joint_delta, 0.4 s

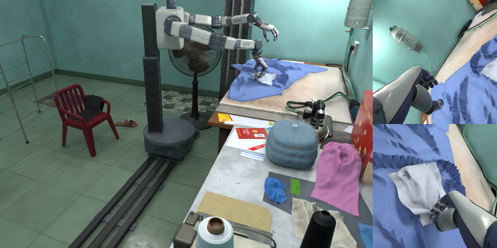R joints 79 33 -92 69 -109 65 -148, 663 -218 828, -30 -9 -95, 94 11 -31, 0, tips 16 43 122, 20 57 125, 4 54 124, -12 50 122, -28 52 109. L joints 80 18 -66 59 57 -47 -1, 801 62 1023, 39 1 -92, -74 60 -31, 39, tips 15 -20 124, 21 -74 126, 4 -74 125, -13 -75 121, -28 -77 109. Torso joints 661. Base. Camera 232 -2167 1484, -3 88 -47, 100 3 0

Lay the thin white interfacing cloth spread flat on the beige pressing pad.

R472504498502458430525500t501514494i500489496m500496498r500500500 L500500500500500500500499t500500500i500500500m500500500r500500500l500500500 B500500500
